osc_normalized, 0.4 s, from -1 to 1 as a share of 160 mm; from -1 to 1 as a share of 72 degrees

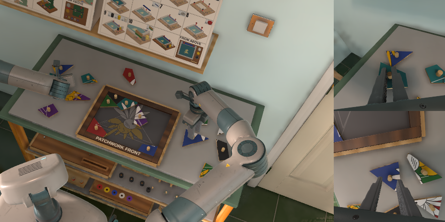R 659 -269 69, -3 -8 -100, 95 -32 -1, 36. L 678 371 75, 58 46 -67, 62 -78 0, 11. Base. Camera -192 -312 1451, 54 11 -83, 34 -93 10

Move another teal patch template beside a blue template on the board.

[0.002, 0.000, -0.017, -0.024, 0.006, 0.012, 0.44, -0.041, 0.021, -0.010, -0.002, -0.002, 0.018, 1.00, 0.000, 0.000, 0.000]
